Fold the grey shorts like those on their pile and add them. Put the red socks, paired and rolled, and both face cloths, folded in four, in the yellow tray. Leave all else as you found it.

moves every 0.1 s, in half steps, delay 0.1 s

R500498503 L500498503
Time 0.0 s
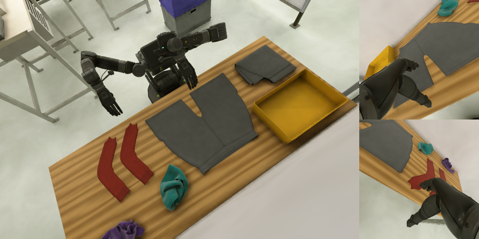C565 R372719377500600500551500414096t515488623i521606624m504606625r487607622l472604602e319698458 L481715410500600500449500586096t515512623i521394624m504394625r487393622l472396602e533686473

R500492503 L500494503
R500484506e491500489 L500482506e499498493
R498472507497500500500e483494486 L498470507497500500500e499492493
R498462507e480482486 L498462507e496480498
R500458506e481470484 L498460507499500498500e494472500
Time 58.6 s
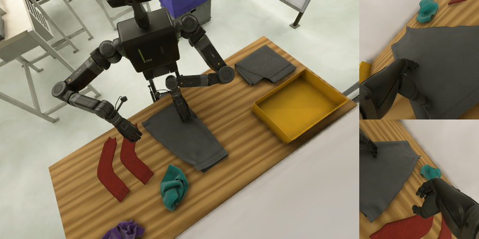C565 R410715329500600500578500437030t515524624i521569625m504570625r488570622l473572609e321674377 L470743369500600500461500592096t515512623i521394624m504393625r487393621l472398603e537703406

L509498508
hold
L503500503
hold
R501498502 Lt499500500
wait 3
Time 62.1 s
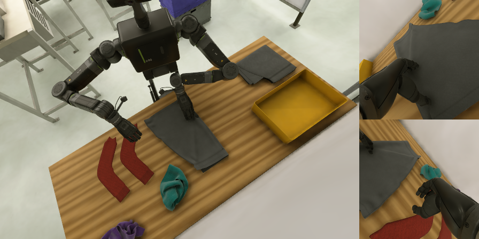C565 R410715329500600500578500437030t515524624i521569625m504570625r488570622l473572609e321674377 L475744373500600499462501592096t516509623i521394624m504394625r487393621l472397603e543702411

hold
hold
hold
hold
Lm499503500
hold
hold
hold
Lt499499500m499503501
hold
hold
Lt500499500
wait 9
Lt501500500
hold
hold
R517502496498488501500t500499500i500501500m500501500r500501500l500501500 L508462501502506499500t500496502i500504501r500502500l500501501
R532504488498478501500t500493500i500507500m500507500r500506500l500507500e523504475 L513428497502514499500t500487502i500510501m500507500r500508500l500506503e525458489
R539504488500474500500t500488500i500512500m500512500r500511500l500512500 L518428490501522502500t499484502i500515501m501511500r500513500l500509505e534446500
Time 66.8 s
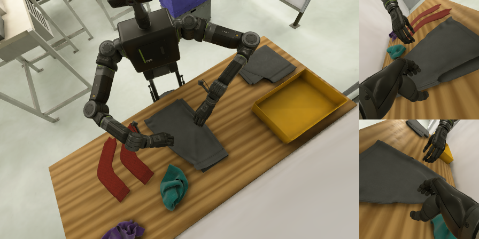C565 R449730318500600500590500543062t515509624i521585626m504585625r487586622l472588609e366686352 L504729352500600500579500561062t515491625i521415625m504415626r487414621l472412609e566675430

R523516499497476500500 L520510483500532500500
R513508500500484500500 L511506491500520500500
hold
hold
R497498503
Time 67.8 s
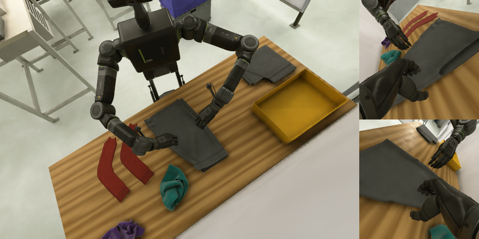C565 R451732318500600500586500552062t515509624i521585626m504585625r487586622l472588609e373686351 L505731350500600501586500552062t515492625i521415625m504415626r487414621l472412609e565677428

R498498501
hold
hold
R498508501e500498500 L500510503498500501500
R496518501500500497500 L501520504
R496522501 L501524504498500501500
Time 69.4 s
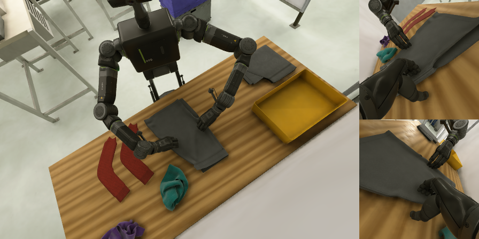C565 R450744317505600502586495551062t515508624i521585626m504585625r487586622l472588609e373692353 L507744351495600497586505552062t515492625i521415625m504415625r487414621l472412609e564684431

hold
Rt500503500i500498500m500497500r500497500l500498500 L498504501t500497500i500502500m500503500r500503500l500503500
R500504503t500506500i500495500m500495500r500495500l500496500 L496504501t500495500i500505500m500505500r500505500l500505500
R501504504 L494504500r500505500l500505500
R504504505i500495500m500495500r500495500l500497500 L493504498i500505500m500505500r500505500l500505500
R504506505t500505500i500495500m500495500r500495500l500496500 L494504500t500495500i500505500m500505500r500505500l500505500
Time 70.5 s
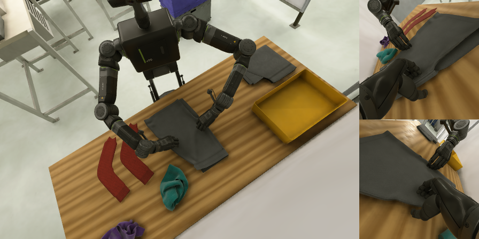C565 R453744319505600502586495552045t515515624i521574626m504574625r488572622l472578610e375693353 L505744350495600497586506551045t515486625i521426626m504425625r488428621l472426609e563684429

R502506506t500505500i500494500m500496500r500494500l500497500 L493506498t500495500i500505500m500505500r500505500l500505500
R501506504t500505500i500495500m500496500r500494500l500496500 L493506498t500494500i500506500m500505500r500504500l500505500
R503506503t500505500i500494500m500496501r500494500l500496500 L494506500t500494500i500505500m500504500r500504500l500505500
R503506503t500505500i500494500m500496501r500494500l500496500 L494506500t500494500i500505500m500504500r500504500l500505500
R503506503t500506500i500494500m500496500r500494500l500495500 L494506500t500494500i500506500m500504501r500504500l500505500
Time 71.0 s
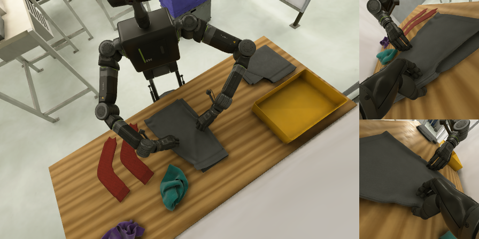C565 R454744320505600502586495551031t515521625i521567626m504568625r488562622l472572610e375693353 L503744349495600497586506551032t515479625i521433626m504432625r488434621l472434609e563684427

R501506504t500505500i500494500m500495500r500494500l500495500 L494506500t500494500i500506500m500504501r500504500l500505500
R501506504t500506500i500494500m500495500r500494500l500494500 L494506500t500494500i500506500m500504500r500504500l500505500
R501506504t500506500i500493500r500494499l500494500 L494506500t500493500i500506500m500505500r500504500l500505500
R501508504t500506500i500493499m500495500r500494499l500494500 L494506500t500493500i500506500m500505500r500504500l500505500
R501508504t500506500i500492499m500495500r500494500l501494500 L494506500t500493499i500507499m500505500r500505500l501505500
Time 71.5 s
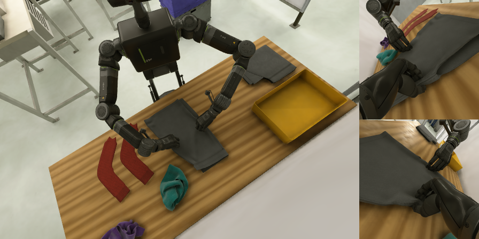C565 R456744321505600502586494551016t515529625i521559626m504560625r487552621l472563610e376693353 L501744348495600497586506551017t515473625i521441626m504440625r488441621l472443609e562684426

R501508504t500507499i500497499m500495500r500495500l501494500 L494508500t500497499i500508499m500505500r500505500l501506500
R503508503501500502500t500508499m500495500r500495500l500494500 L494508500i500507499m500505500r500505500l500506500
R503508503t500506499m500495500l500494500 L496508501i500506500m500505500r500505500l500505500
R501508504t500503499m500495500l500494499 Li500506499m500505500r500505500l500504500
Rm500495500l500494499 Lt500499500i500506499m500505500r500505500
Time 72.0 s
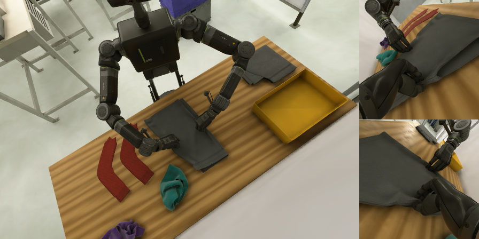C565 R457744321505600503586494551011t515530625i521557625m504554625r487547622l472554610e377693353 L500744347495600497586506551008t515471625i521449626m504447625r487448622l472450609e561684425

Rm500495500l500495500 Lm500505500r500505500
Rt501510498i500499500m500499499r500503500l501500500 Lm500505500
Rt501517495i500495498m500498498l501502500 Lt500493499m500501500
Rt502523492i499492497m500496497 Lt501485497i499506498m500502499
Rt502520493i499492497 Lt502477493i498510496m500504497
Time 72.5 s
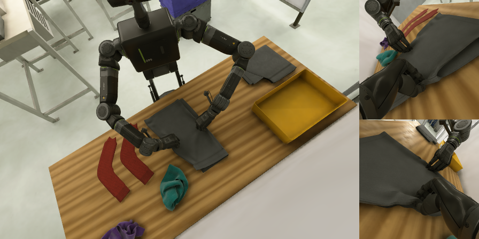C565 R457744321505600503586494551001t516538623i521555624m504553624r487550622l473552609e377693353 L500744347495600497586506551005t515470625i522451625m504450625r487453622l472451609e561684425

Lt502476492i498511495m500505497
Li499512495m500505498
Ri500492497l500499500
Rm501495498 L498506501
Lt502478493m501505498
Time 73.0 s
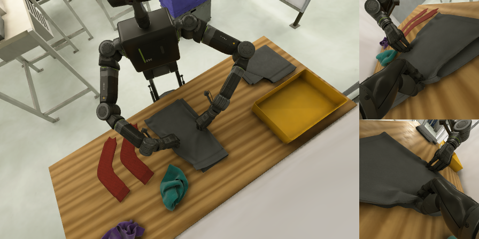C565 R457744321505600503586494551000t516539623i521555624m504553624r487550622l473552609e377693353 L500744347495600497586506551000t514466624i525453624m504452625r487453622l472451609e562684425

Li495509496
hold
R496504501t500506497i500500499m500503500r499508501l498508502
R494500500t499488501i500516501m500512501r499520502l497518502 Lt503478492
R494498500t499475501i500520501m500523501r499532501l499527501 Lm500506498
R496494501t499473502i500525501m500522501r501523499
R496492501i500521500m501519500
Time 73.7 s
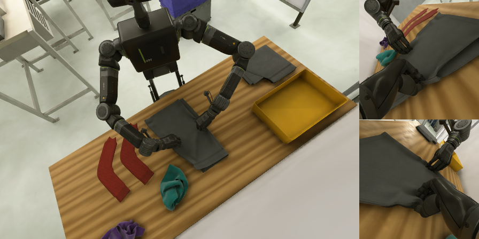C565 R456744321505600503586495551046t515515625i521578625m504575625r487580623l471579611e376693353 L500744347495600497586506551000t514466624i524453625m504453625r487453622l472451609e562684425

R497492500t500493500i500516499m501517499r501504498l502507498
R497492500i500503500m500507500
R497492500i500497500m499500500r500501500l501504499
R496494498
R495496497i500497500
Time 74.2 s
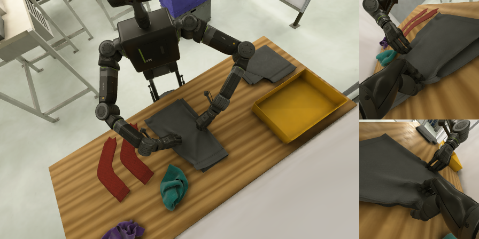C565 R456742321504600503586495551057t515511624i521583625m504583625r487582622l472585609e376692353 L500744347495600497586506551000t514466624i524453625m504453625r487453622l472451609e562684425

R493498498500500497500
R493498498
R493498498
R492496497502500499500
R492496497
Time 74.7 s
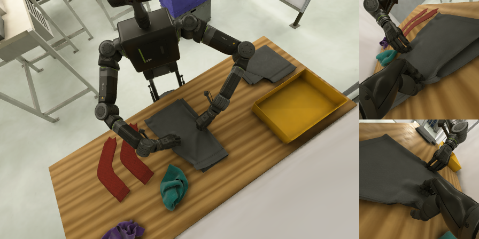C565 R454742320506600503586493551056t515511624i521582625m504583625r487582622l472585609e375692353 L500744347495600497586506551000t514466624i524453625m504453625r487453622l472451609e562684425

R493498498
R493498498
R493498498502500499500
R493498498
R493498498
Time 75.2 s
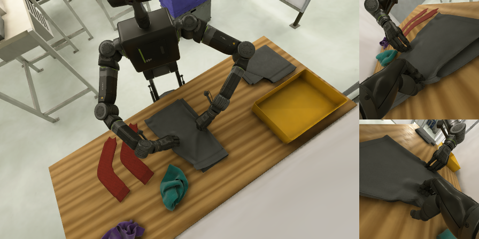C565 R453742319507600504585492551056t515511624i521582625m504583625r487582622l472585609e374692353 L500744347495600497586506551000t514466624i524453625m504453625r487453622l472451609e562684425

hold
hold
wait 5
R500502503500500497500
R503506503e497500500
R503510503
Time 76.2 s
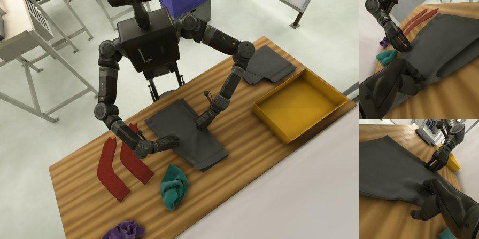C565 R453743319508600505585491551056t515511624i521582625m504583625r487582622l472585609e374692353 L500744347495600497586506551000t514466624i524453625m504453625r487453622l472451609e562684425

R503510503 Lt503477492
R503510503
R503508503
R500508503502500499500t500501500
Rt500502500
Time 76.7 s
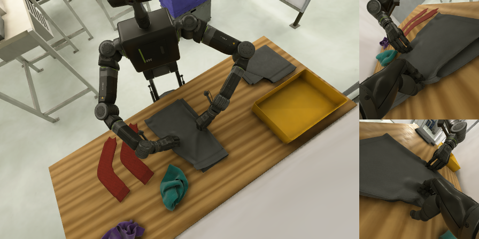C565 R454744319508600504585491551057t515510624i521582625m504583625r487582622l472585609e375693353 L500744347495600497586506551000t514466624i524453625m504453625r487453622l472451609e562684425

hold
Rt500503500
R500508503t500504500i500497500m500498500r500497500l500498500
R501508504t500506500i500495500m500495500r500495500l500496500
R504508505502500496500i500495500r500495500l500496500
R505508506t500506500i500495500m500496500r500495500l500496500
R506508508i500496500m500496500r500495500l500496500
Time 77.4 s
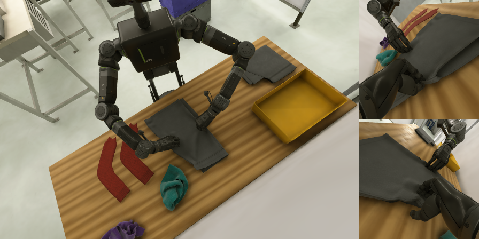C565 R454744320509600504586490551052t515510624i521576625m504577625r487576622l472579609e375693353 L500744347495600497586506551000t514466624i524453625m504453625r487453622l472451609e562684425

R506510508505500496500i500496500m500496500r500495500l500496500
R506510508505500493500t500501500i500496500m500496500r500495500l500496500
R506510508i500496500m500496500r500495500l500496500
R506510508503498495500i500496500m500496500r500495500l500495500
R506512508505498493500t500503500i500496500m500496500r500495500l500495500
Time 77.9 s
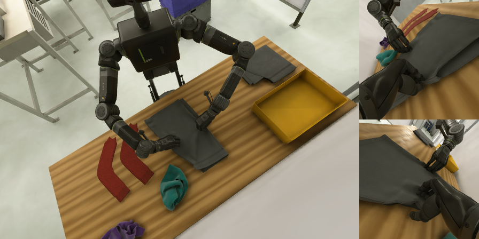C565 R456744320511599506585488551050t515506624i521570625m504571625r487569622l472573609e375694353 L500744347495600497586506551000t514466624i524453625m504453625r487453622l472451609e562684425

R506512508506500492500i500496500m500496500r500494500l500495500
R505512509506500492500t500504500i500496500m500496500r500494500l500495500
R506514508506500492500i500496500m500496500r500494500l500495500
R506514508508498491500i500496500m500496500r500494500l500494500
R508516509508498488500i500496500m500496500r500494500l500494500
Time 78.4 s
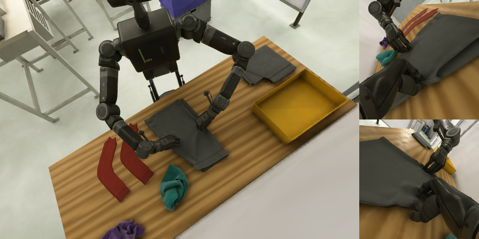C565 R457743321516598509584482551046t516503624i521563625m504565625r487559622l472564609e376695354 L500744347495600497586506551000t514466624i524453625m504453625r487453622l472451609e562684425

R508516509508500488500i500496500m500496500r500494500l501494500
R506518510510500487500t499505500i500496500m500496500r500494500l501494500
R506520510510500487500i500496500m500496500r500495500l500494500
R508522512508498488500i500495500m500496500l500494500
R510526512i500495500m500496500
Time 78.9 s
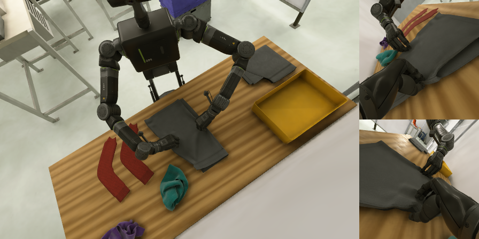C565 R458742321523597512583474550041t516502624i521557625m504558625r487551622l472555610e376697354 L500744347495600497586506551000t514466624i524453625m504453625r487453622l472451609e562684425

R510526512i500495500m500496500
R509528511i500495500m500496500
Ri500496500m500496500
R506528510m500496500
Rt499513500i500498499m501500500
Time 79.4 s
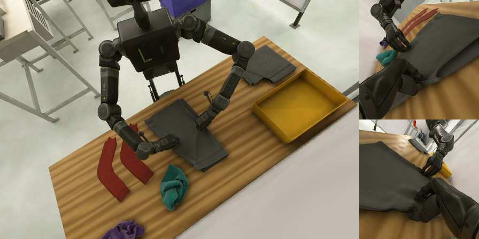C565 R459742322522597512583475550034t516503624i521551626m504553625r487551622l473553609e376697354 L500744347495600497586506551000t514466624i524453625m504453625r487453622l472451609e562684425

Rt499520499i500495498m500498499
Rt500528498i499492497m500496499
Rt501532496i499489496m500494498r500496500l500495500
Rt502526496i499490496m501494498
Rt501515497m501494499
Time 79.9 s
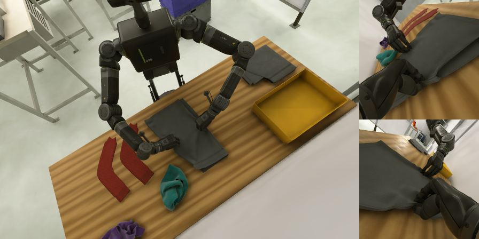C565 R459744322524596513582473550004t516527623i521544623m505548624r487548622l472549610e377698355 L500744347495600497586506551000t514466624i524453625m504453625r487453622l472451609e562684425

Rt501514497m500494499
R501514507503500497500t501515497m500494499
Rt501517496
R501512504 L501504502
R500500506 L503492503500500503500
R500484506m500495497 L503478503497500505500
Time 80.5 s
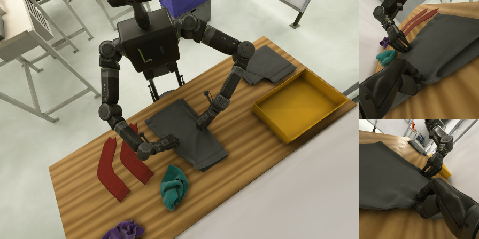C565 R459743322525596514582472549002t516528623i522544624m504546625r487547622l472548609e376698355 L500744347495600497586506551000t514466624i524453625m504453625r487453622l472451609e562684426

R500468503t501517495 L500466503494500508500
R498460504 L498460504494500508500m501506497
R497460503e491482492 L501460504497500508500
R497462503e494480492 L501462504497500508500
R497462500 L500462503495500507500
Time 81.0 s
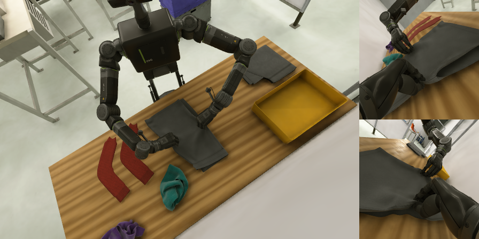C565 R459735323525596515582471549001t516529623i522545624m503546625r487547622l472548609e374694353 L501735348488599493585514551000t514466624i524453625m504452625r487453622l472451609e564682430

R497462500 L500464503497500505500
R497464503 L500464503497500505500
R497462503 L500462503497500505500
R497460503 L500462503497500505500e505486506
R497462503 L500462503497500505500e505486506
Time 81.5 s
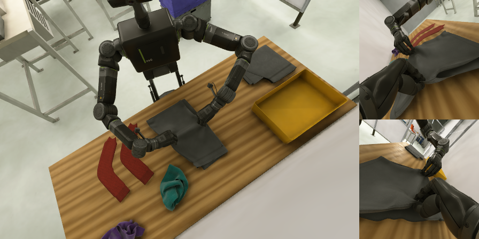C565 R459725323525596515582471549001t516529623i522545624m503545625r487547622l472548609e372691352 L501725348482598489584521550000t514466624i524453625m504452625r487453622l472451609e566679432

R497464503 L500462503497500508500e505490506
R497464503 L498466504
R497476500 L498478504497500503500
R497490500 L498490501498500501500
L498498501
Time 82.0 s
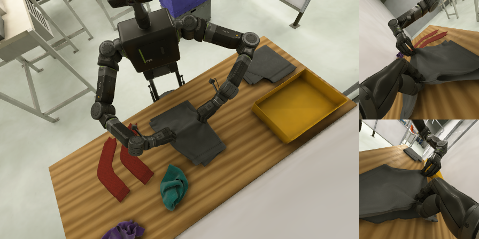C565 R459718323525596515582471549001t516529623i522545624m503545625r487547622l472548609e372688351 L501718348478597487583526550000t514466624i524453625m504452625r487453622l472451609e567678434

hold
hold
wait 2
R500508503 L500508503
R504520505498500501500 L503520503500500497500
R504524505 L504524505502500496500
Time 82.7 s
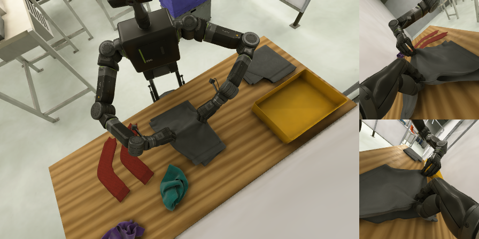C565 R459719323525596515582471549001t516529623i522545624m503545625r487547622l472548609e372689352 L501719348478597487583526550000t514466624i524453625m504452625r487453622l472451609e567678434

R504522505498500501500 L504522505
R504524505498500501500 L503522503502500499500
R504524505498500504500 L503522503502500499500
R502524506e504502502 L501522504500500497500
R502522506498500501500e503502500 L504522505502500496500
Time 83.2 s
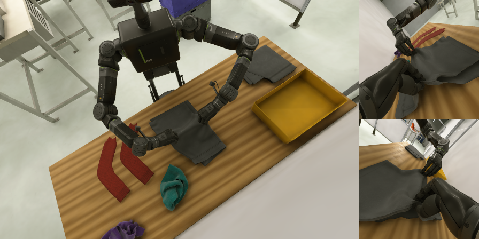C565 R460726324522597514583474550001t516529623i522545624m503545625r487547622l472548609e374691352 L502726349480597488583523550000t514466624i524453625m504452625r487453622l472451609e566680434

R503522503498500501500 L504522505
R504524505497500503500 L503524503
R504524505 L503522503500500497500
R504522505498500501500 L503522503
R504522505 L501522504502500496500
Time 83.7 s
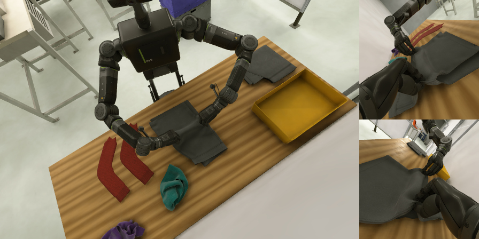C565 R462733325521597512583476550001t516529623i522545624m503545625r487547622l472548609e375693353 L504733350482598489584521550000t514466624i524453625m504452625r487453622l472451609e566683434

R504522505498500501500 L502524506
R504524505498500504500 L504522505
R504524505 L503522503502500499500
R504522505498500501500 L503522503503500497500
R503522503498500501500 L503522503
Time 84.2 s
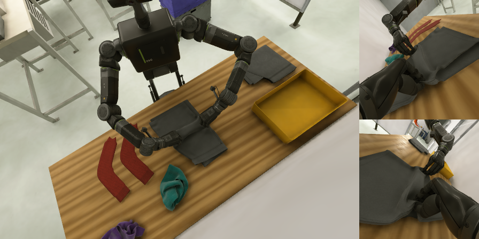C565 R463740326518598511584478550001t516529623i522545624m503545625r487547622l472548609e377696354 L505740351484598491584518551000t514466624i524453625m504452625r487453622l472451609e565685434

R500514503 L501512502500500497500
hold
L498498501
hold
Rt501516496m501496498l500501500
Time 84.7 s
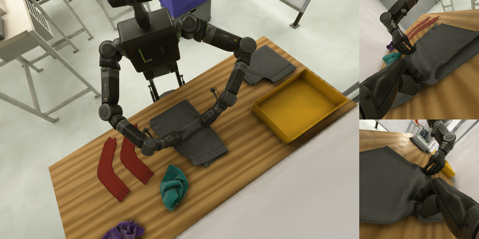C565 R464742326518598511584479550001t516529623i522545624m503545625r487547622l472549609e378696354 L505742351485599491585517551000t514466624i524453625m504452625r487453622l472451609e565685434

R497498500t500507499i499503501m500507501r499510502l497509502
R497496500t499487502i502526505m498530504r498524503l496523503
R496494498t499472501i502546502m499544501r498539501l500535500
R496492498t500469501i500544500m501536500r500533499l502533497
R494490500i498524497m502518497r502520498l502521496
R496492501t500492499i498509498m502509498r502510498l502512496
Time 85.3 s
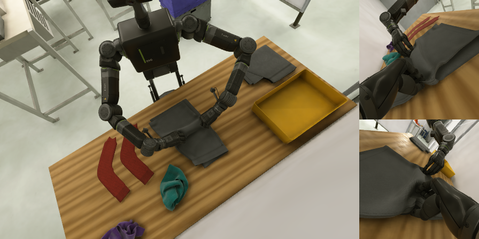C565 R463741325518598511584479550074t515502625i522592626m503589626r486588623l471589609e377696354 L505742351485599491585517551000t514466624i524453625m504452625r487453622l472451609e565685434

R497492500r501507498l501506497
R496492498l501505498
R496494498498500501500
R493496498497500503500
R494496500498500504500
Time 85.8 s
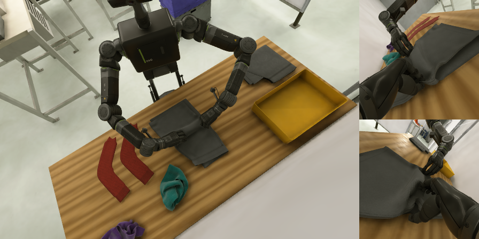C565 R462740325517598510584480551080t515499624i521594626m504594625r487595621l472595607e377695354 L505742351485599491585517551000t514466624i524453625m504452625r487453622l472451609e565685434

R494496500498500504500
R494496500497500503500
R493498498497500503500
R493498498498500504500
R493496498498500504500
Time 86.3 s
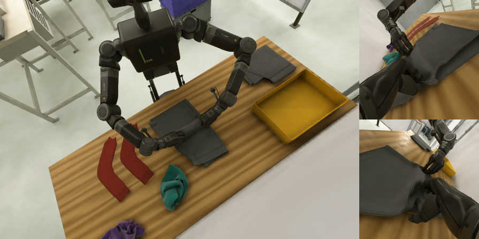C565 R461740324514599508585484551080t515499624i521594626m504594625r487595621l472596607e376694353 L505742351485599491585517551000t514466624i524453625m504452625r487453622l472451609e565685434

R494496500498500504500
R494496500497500503500
R494496500497500503500
R493498498497500503500
R493498498498500504500
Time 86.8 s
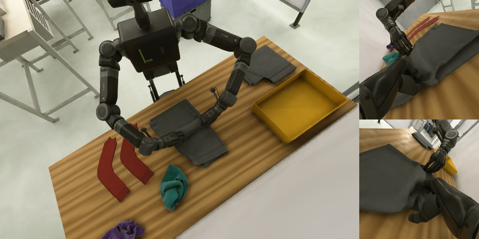C565 R460740323510599506585488551080t515499624i521594626m504594625r487595621l472596607e376693353 L505742351485599491585517551000t514466624i524453625m504452625r487453622l472451609e565685434

R494496500498500504500
R494496500
R494496500497500503500
R494496500498500504500
R494498500498500504500
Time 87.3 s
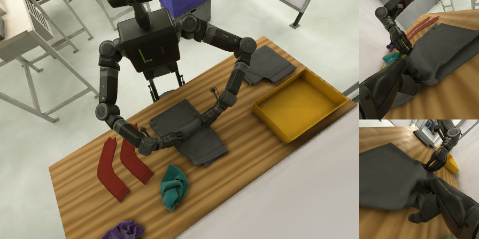C565 R458739322507600504585492551080t515499624i521594626m504594625r487595621l472596607e376692352 L505742351485599491585517551000t514466624i524453625m504452625r487453622l472451609e565685434

hold
R497498500
hold
hold
R503502503
R504508505e504498499
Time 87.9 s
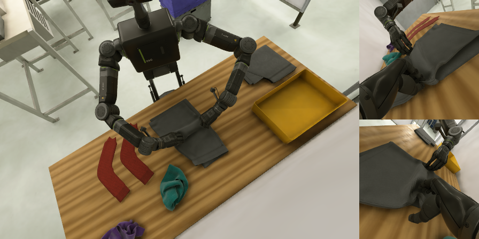C565 R458740322506600504586493551080t515499624i521594626m504594625r487595621l472596607e376692352 L505742351485599491585517551000t514466624i524453625m504452625r487453622l472451609e565685434

R505512506498500501500
R505512506
R505512506
R504512505
R505512506498500501500
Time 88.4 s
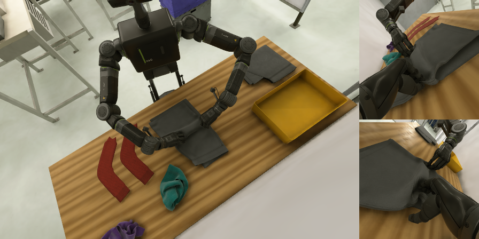C565 R460743323505600503586494551080t515499624i521594626m504594625r487595621l472596607e377692352 L505742351485599491585517551000t514466624i524453625m504452625r487453622l472451609e565685434

R505512506
hold
Ri499500500
Rm499502501
L498498501
Rt500505501i500498500m500497501r500496500l500498501
R501504504t500507500i500496499m500495500r500494500l500496502
